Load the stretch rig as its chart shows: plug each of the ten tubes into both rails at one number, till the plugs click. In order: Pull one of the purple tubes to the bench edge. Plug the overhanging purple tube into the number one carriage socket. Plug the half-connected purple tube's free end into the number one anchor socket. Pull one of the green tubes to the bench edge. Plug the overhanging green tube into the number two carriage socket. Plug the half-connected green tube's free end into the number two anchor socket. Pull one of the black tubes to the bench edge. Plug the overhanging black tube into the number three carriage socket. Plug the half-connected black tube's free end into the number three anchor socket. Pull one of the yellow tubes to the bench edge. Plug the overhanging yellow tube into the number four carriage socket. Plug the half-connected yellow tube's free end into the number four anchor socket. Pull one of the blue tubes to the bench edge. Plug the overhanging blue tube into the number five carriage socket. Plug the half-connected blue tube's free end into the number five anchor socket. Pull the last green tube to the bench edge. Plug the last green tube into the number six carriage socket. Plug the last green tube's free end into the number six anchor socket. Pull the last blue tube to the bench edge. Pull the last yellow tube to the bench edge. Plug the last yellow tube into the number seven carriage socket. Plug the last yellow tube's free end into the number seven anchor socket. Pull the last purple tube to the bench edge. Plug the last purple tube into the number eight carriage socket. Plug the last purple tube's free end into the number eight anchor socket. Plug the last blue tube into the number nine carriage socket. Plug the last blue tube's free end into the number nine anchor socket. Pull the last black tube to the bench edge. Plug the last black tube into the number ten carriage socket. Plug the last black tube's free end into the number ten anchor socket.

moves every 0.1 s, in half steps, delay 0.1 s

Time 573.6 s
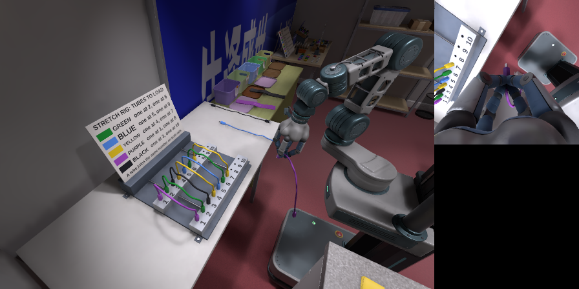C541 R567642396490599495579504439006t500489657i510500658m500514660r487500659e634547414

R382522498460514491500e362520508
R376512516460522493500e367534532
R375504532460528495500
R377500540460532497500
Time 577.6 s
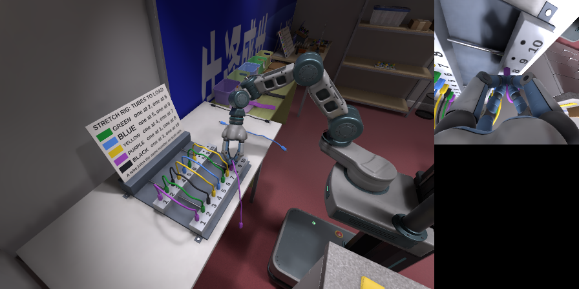C541 R521657403492587451559465428006t500489657i510500657m500514659r488500659e585567429

Ri515500501m500512498r486500499
Rm500510499r491500500
Rm500504500
Rt500499500
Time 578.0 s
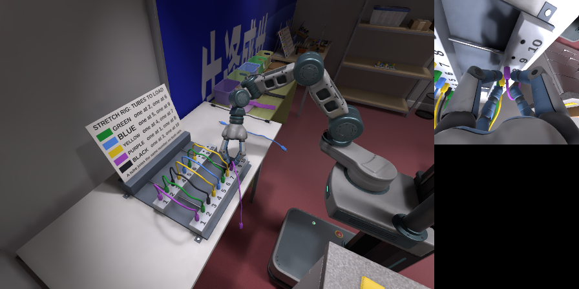C541 R521656403491587451560465428033t500475658i525500657m500527657r474500657e585566429

Rm500499501
hold
R500498500m500499500
R502494506
R506488514
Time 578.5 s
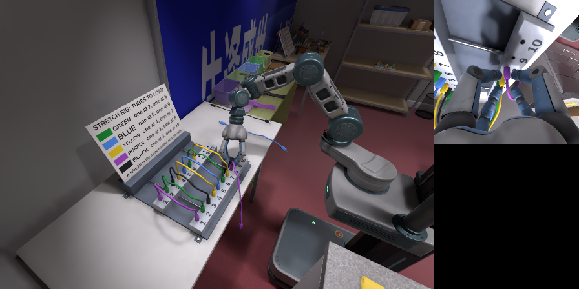C541 R522656403491587451560465428034t500474658i526500658m500526658r473500657e585566429

R510482526
R517476532
R525476530500502500500
R536482517500508500500
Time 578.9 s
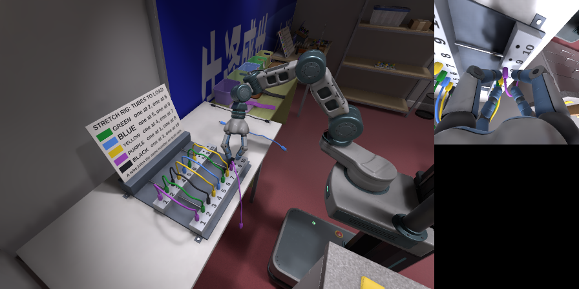C541 R524652409491587451559465427033t500474658i526500658m500526657r473500657e588565431

R562496493500520500500
R583510471498530500500
R601522454498538500500
R603532446498542500500
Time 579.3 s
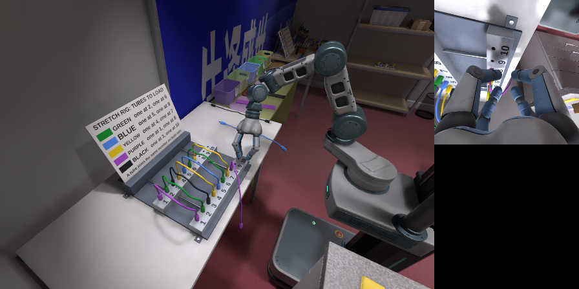C541 R540653405481586453544464417033t500474658i526500658m500526657r473500657e607555428

R595540440498544502500
R577546439496544502500
R553556439496544502500e530496473
R533564439496544502500e500508472
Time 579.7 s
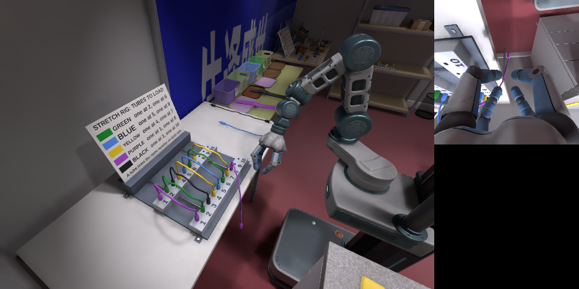C541 R556663392465584459516463409033t500474658i526500658m500526657r473500657e619550421

R517566440494544504500e473520462
R505560446494538506500e455522453
R501546458494528506500e463524457
R502528474496516504500
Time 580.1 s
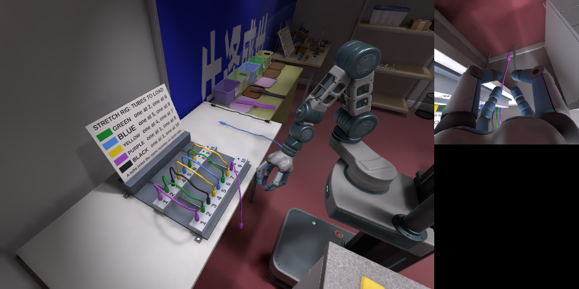C541 R557675382452581467493459409033t500474658i526500658m500526657r473500657e613555412

R500512488498508502500
hold
hold
hold
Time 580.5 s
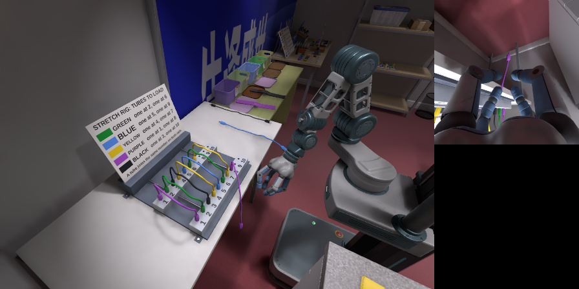C541 R557676380450581468490458410033t500474658i526500658m500526657r473500657e611556410

R496508494502506498500
R490518486502512498500e495512470
R482534474502524498500e493526448
R479544468502534498500e479538422
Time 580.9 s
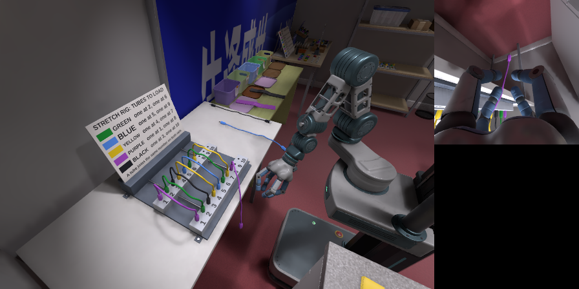C541 R555680378449582473481459411033t500474658i526500658m500526657r473500657e610559405

R471552460502540498500e474548406
R467554457502544500500
R469554457502544504500
R469554455500544506500e484566398
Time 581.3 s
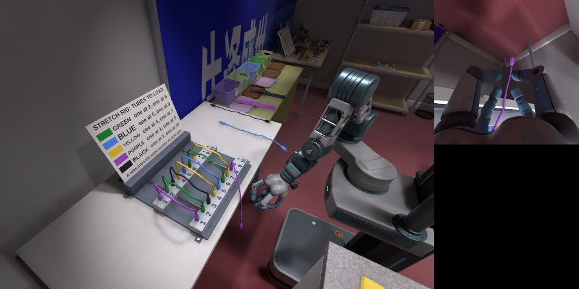C541 R550690371445582488459460418033t500474658i526500658m500526657r473500657e605566390

R471554456500542506500e480570398
R473550462500540508500e480564404
R479538470500530508500e485552424
R486524482500520506500e491538452
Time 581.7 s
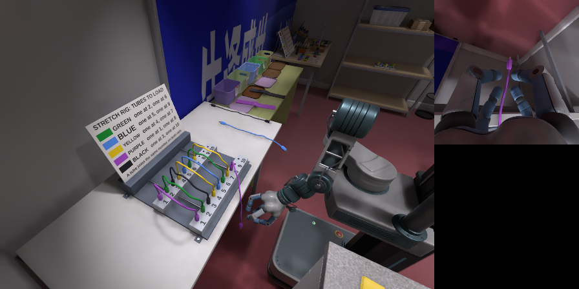C541 R544701362440580505438457434033t500474658i526500658m500526657r473500657e601582367

R494512492500510504500e498520476
R498504498
hold
hold
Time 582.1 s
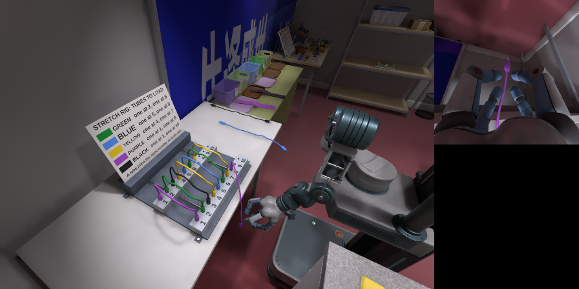C541 R543703361438578508436456437033t500474658i526500658m500526657r473500657e600585364

R488516500
R474532500
R470538501
R474532502
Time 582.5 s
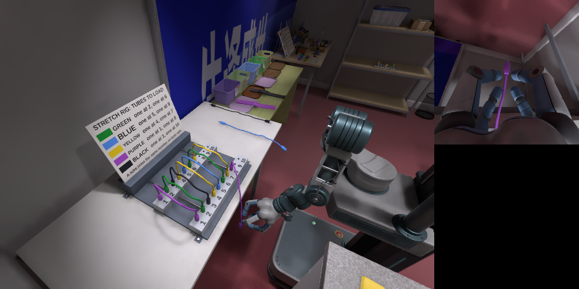C541 R539707362439579508436456437033t500474658i526500658m500526657r473500657e598588363

R478528502
R480526502
R488516502
hold
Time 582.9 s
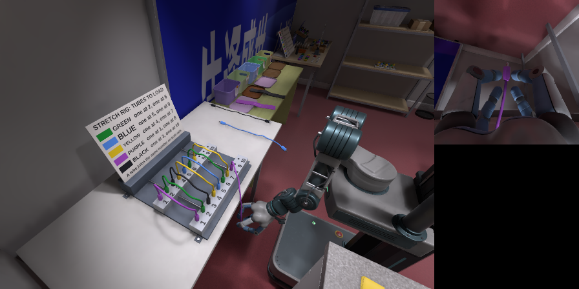C541 R535713362439578508436456437033t500474658i526500658m500526657r473500657e593594363

hold
Rt500505500i495500500m500495500r505500500
hold
Rt500505500i495500500m500495500r505500500
Rt500505500i495500500m500495500r505500500
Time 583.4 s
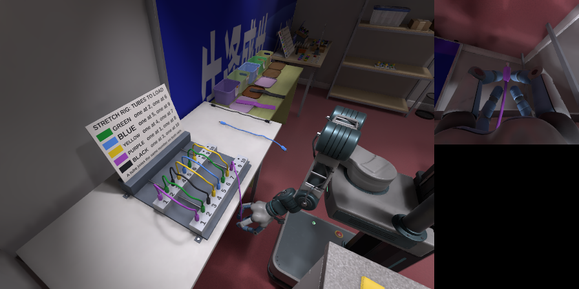C541 R534713362438578508436456437025t500478658i522500658m500522657r477500657e592595363

Rt500505500i495500500m500495500r505500500
Rt500505500i495500500m500495500r505500500
Rt500505500i495500500m500495500r505500500
Rt500505500i495500500m500495500r505500500
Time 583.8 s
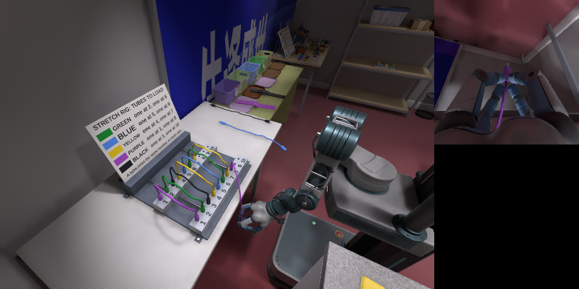C541 R534713362438578508436456437015t500483658i518500658m500517657r482500658e592595363

Rt500506500i495500500m500495500r505500500
Rt500506500i494500500m500495500r506500500
Rt500506500i494500500m500494500r506500500
Rt500501499i494500499m500493499r508500499
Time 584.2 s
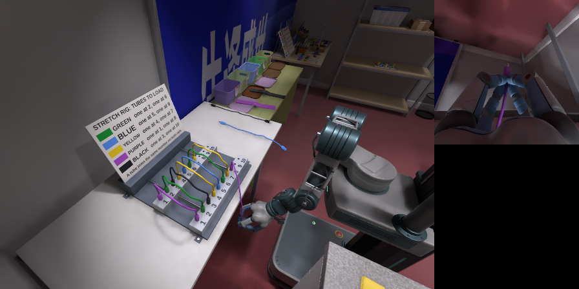C541 R534713362439578508436456437006t500489658i513500658m500514658r485500659e592595363

Ri492500498m500491498r503500498
Ri491500498m500490497
Rm500494497
Rt500503499i494500497m500493497r507500497
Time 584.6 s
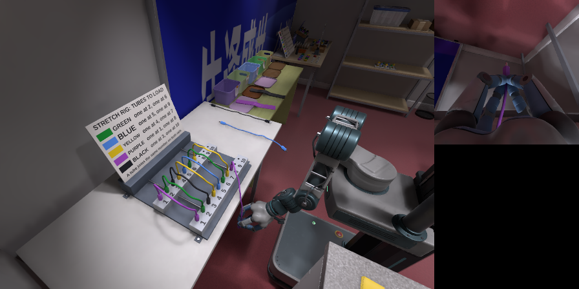C541 R534713362439578508436456437005t500489658i511500660m500512660r485500660e592595363

Rt500510495i484500490m500482490r518500491
Rt500517490i473500482m500471482r529500483
Rt500521487i467500476m500465476r535500477
Rt500520487
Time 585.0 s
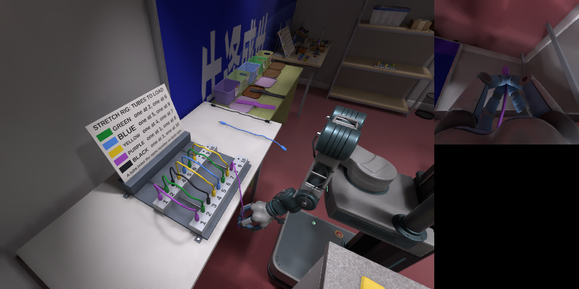C541 R534713362439578508436456437002t500490658i509500659m500511660r486500659e592595363

hold
Rm500466476
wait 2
R508492500
R518480500
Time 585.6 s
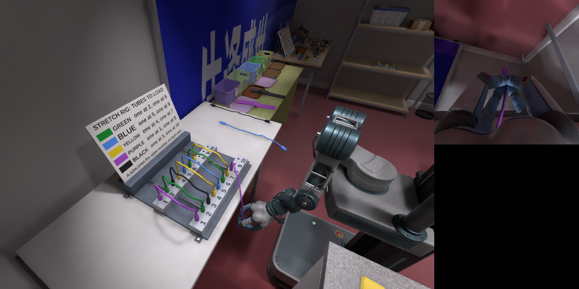C541 R534713362439578508436456437001t500491657i509500659m500511660r486500659e592595363

R536462499
R548444499
R554428507500496498500
R554418521502492496500e543410531
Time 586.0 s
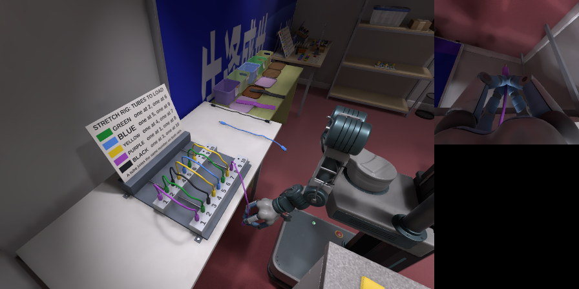C541 R541706362438578507436456437001t500491657i509500659m500511660r486500659e598587363

R549404541502486494500
R541392555502478492500
R537382571502474490500e571386655
R533378581502472490500e607402680
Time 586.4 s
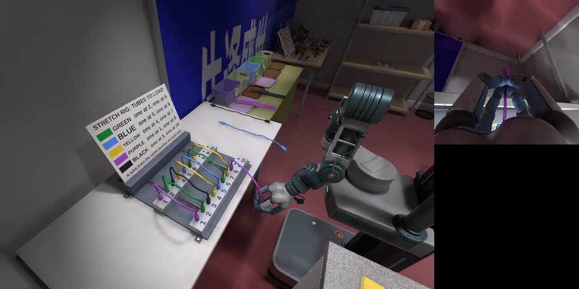C541 R552686369441581502441458430001t500491657i509500659m500511660r486500659e607566376

R525378582500470492500e631428670
R509384582500472494500e630452632
R479394578500476496500e600472590
R453406579500482496500
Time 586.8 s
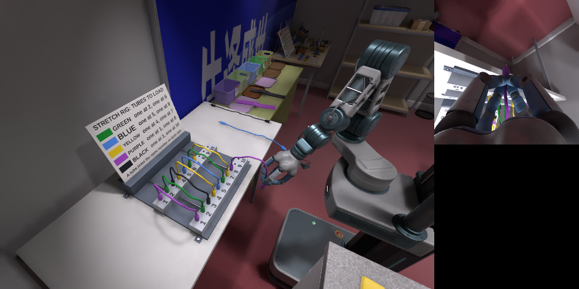C541 R557662385446584491454462420001t500491657i509500659m500511660r486500659e632550409

R423422579500488498500
R399436580
R385450574500498498500
R379464568
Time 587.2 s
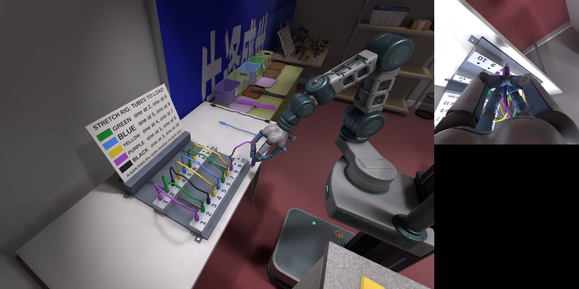C541 R543645401449585486461463416001t500491657i509500659m500511660r486500659e635549417

R377482558
R377496550
R377508544500502500500
R377516538502500498500
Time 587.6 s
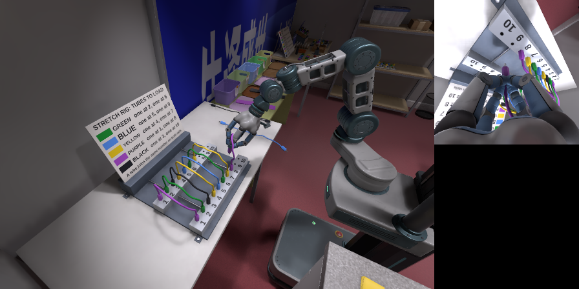C541 R518640414450586486461463416001t500491657i509500659m500511660r486500659e615554421

R381520532
R390524528502502500500
R426534519
R462542509
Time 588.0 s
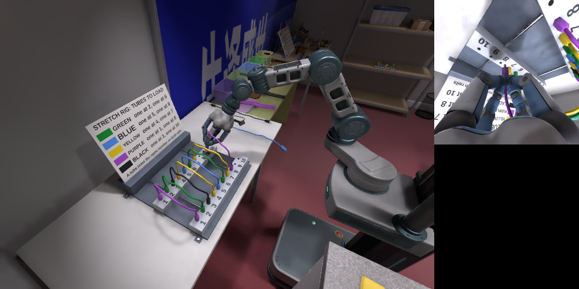C541 R494644421452587486460465415001t500491657i509500659m500511660r486500659e592564423

R488528502
R498510500500500502500
hold
hold
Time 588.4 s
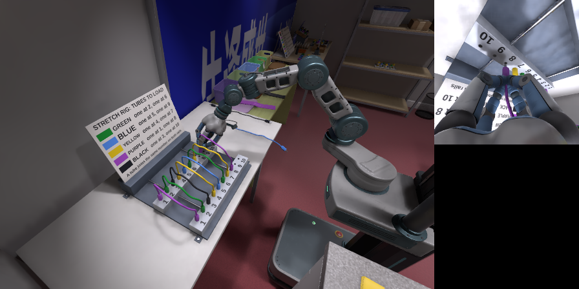C541 R489650422452587487460465415001t500491657i509500659m500511660r486500659e587568424

R500500500
R498502500
R492510498
R488516496
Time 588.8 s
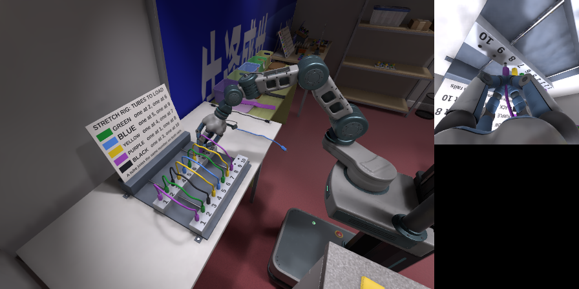C541 R489650422452587487460465415001t500491657i509500659m500511660r486500659e587568424

R488516496
R490514498
R496514504
R500518506
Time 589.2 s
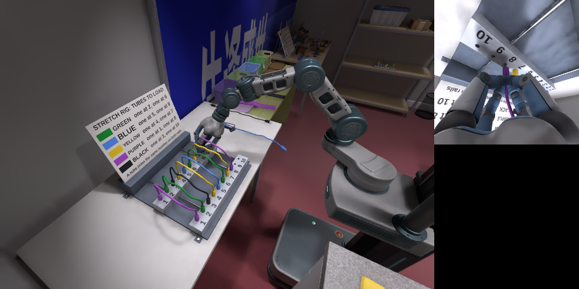C541 R486653422452587487460465415001t500491657i509500659m500511660r486500659e584570423

R504524506
R502532502
R500536500e494520504
R502538500t500516490i472500481m500470480r530500481
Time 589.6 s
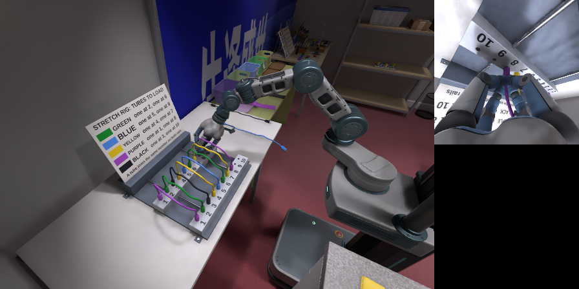C541 R486656423451586487461464415001t500491657i509500659m500511660r486500659e583571424

Rt500512493i478500486m500475485r524500486
R502526502t500508495i483500490m500481489r519500490
R502526504t500505498i489500494m500487493r513500494
hold
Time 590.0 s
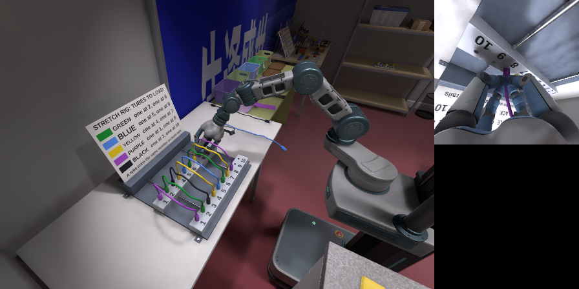C541 R486658422450586486461464415001t500491657i509500659m500511660r486500659e583573425

hold
R502518502
R502508502
R502498502
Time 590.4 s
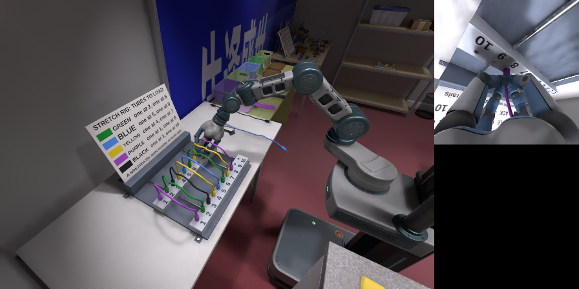C541 R486658422450586486461464415002t500490658i510500659m500511660r486500659e583573425

R502490502
R502490502m500486493
R500492502t500507496i486500493m500485492r515500493
Rt500508496i485500492m500484491r516500492
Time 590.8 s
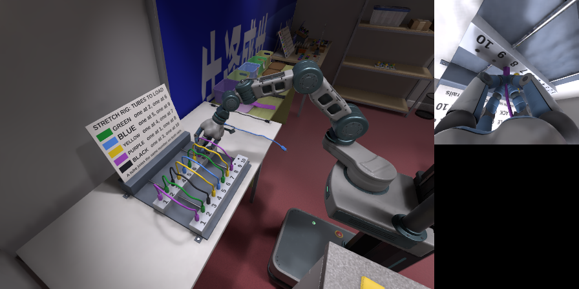C541 R487656423452587486460465415002t500490658i510500659m500511660r486500659e584572424

Ri484500491m500482490r518500491
Rt500509495i483500490m500481489r519500490
Ri484500491m500482490r518500491
R500496500t500501497i493500494m500492493r509500494
Rt500490500i508500498m500507497r496500497
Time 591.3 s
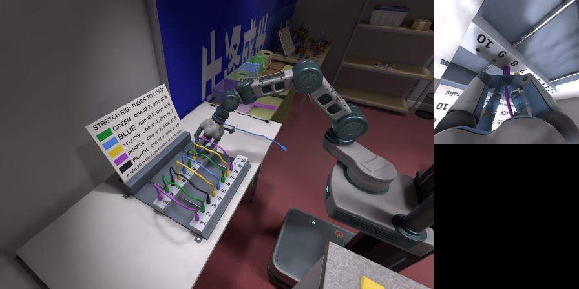C541 R486656423452587487460465415002t500490657i510500659m500511660r486500659e583572424

Rt500486500i516500499m500514498r488500498
Rt500486501i515500500m500515499r487500499
Rm500513499r490500500
Rm500509499r496500500
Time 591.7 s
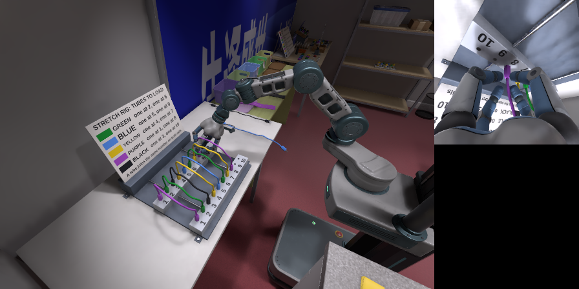C541 R486655423452586487460465415032t500475657i525500658m500526657r474500657e584572424

hold
Rm500503500
hold
R504496502m500500501
R516482512m500499501
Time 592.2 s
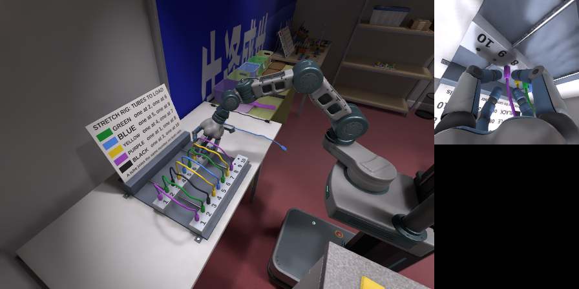C541 R487655423452587487460465415038t500474657i526500658m500531657r473500657e584572424

R528468520m500498501
R534460523m500497501
R542456521498498502500m500497500
R560448517498496504500m500496499
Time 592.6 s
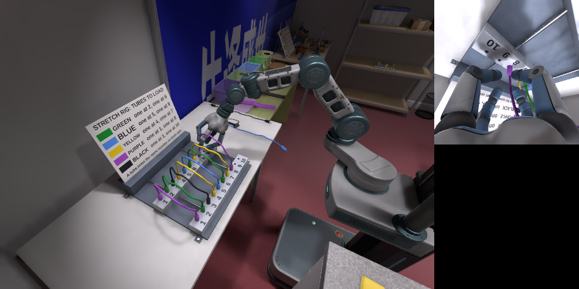C541 R493648427451586486461464415035t500474657i526500658m500528658r473500657e591567427

R582438517498496506500
R598432510496494508500
R608432508494492508500
R608434506496492508500
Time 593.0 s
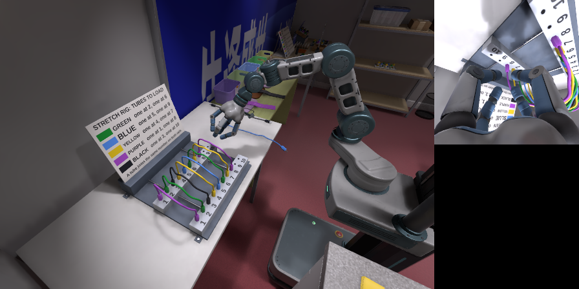C541 R509636429447583484465461415033t500474657i526500658m500526657r473500657e606559428

R596440504496492508500
R568458501496492504500
R540476501498494502500
R516490500
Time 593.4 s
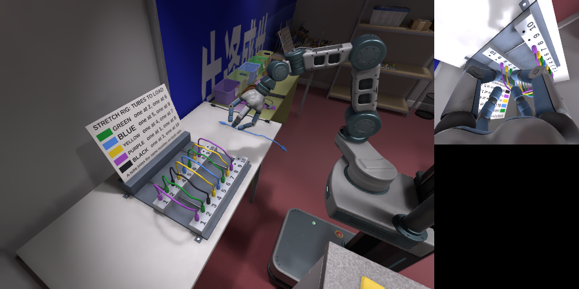C541 R527625430443580480472458414033t500474657i526500658m500526657r473500657e628552427

hold
hold
hold
R512508504498504496500
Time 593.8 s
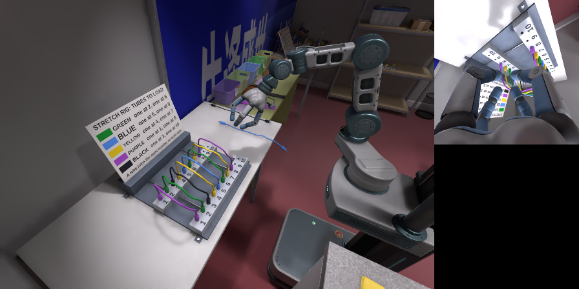C541 R528625430443580479472458414033t500474657i526500658m500526657r473500657e630551427

R528516510498506492500
R554528519498512484500
R574540525496516478500
R587548528496520476500
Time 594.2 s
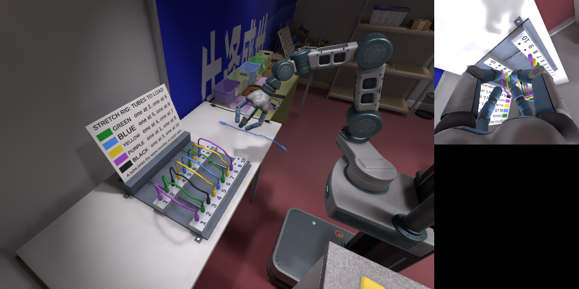C541 R536629433449584481464459417033t500474657i526500658m500526657r473500657e632551427

R593550530498520474500
R595552530500522472500
R595552528500522472500
R593552530500522474500
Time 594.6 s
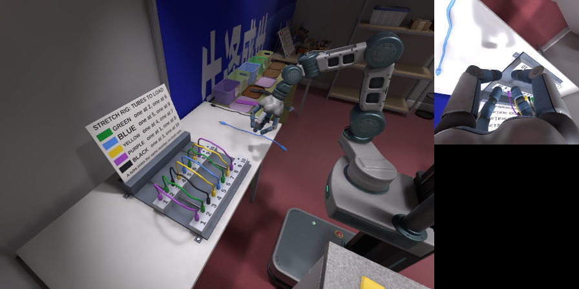C541 R558641440464592487442467426033t500474657i526500658m500526657r473500657e641549426

R593552530500522474500
R595552530502524474500
R595552530504524474500
R595550530506524474500
